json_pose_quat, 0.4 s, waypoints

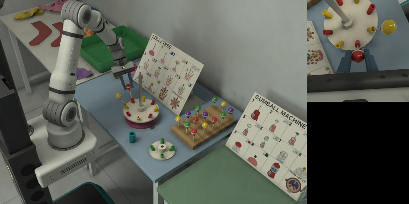R 468 92 139, -2 -44 -90, -93 34 -14, 28. Base. Camera -301 -1086 1191, 48 60 -64, 78 -62 0
{"arm": {"position": [0.468, 0.092, 0.139], "rotation": [0.138, 0.545, -0.807, 0.182], "gripper": 0.028}, "base": [0.000, 0.000, 0.000]}

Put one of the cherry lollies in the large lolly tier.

{"arm": {"position": [0.467, 0.092, 0.138], "rotation": [0.134, 0.544, -0.808, 0.182], "gripper": 0.043}}
